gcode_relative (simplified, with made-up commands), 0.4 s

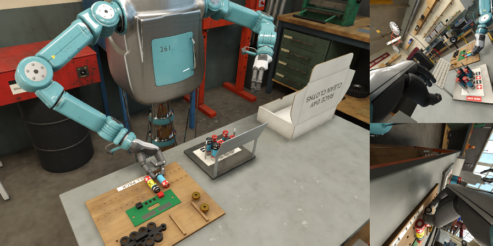R 388 -271 883, 81 -11 -57, 5 99 -13, 9, tips 15 30 124, 15 65 126, 7 44 74. L 415 165 1084, 24 -31 -92, -56 73 -39, 30, tips 15 -24 124, 24 -69 125, 6 -69 125. Base. Camera 994 -622 1557, -66 51 -55, 61 79 0

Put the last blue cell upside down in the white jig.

T1 G91 G1 X0.0 Y0.0 Z0.0 A0.4 B-0.1 C0.0 S0.0
T1 M100 (thumb) 1.2 11.5 -4.7
T1 M100 (index) 2.4 -12.7 -4.5
T1 M100 (middle) 0.0 -0.1 -3.2
T2 G91 G1 X0.0 Y0.0 Z0.0 A0.0 B0.0 C0.0 S30.0
